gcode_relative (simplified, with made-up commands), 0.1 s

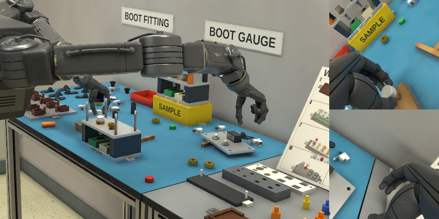R 682 -301 122, 0 0 -100, 98 -19 0, 42, tips 13 12 104, 20 66 106, 5 67 106, -8 34 55, -18 33 50. L 456 166 59, 0 0 -100, -100 -2 0, 17, tips 13 -23 105, 20 -52 106, 5 -53 105, -8 -34 56, -18 -33 50. Base. Camera -338 -1383 549, 54 80 -27, 83 -55 4

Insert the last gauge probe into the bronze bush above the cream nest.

T1 G91 G1 X0.0 Y0.0 Z0.0 A0.0 B0.0 C0.0 S42.5
T2 G91 G1 X0.0 Y0.0 Z0.0 A0.0 B0.0 C0.0 S0.9
T2 M100 (thumb) 0.0 5.7 0.1
T2 M100 (index) 0.2 -4.0 0.3
T2 M100 (middle) 0.0 1.3 0.1
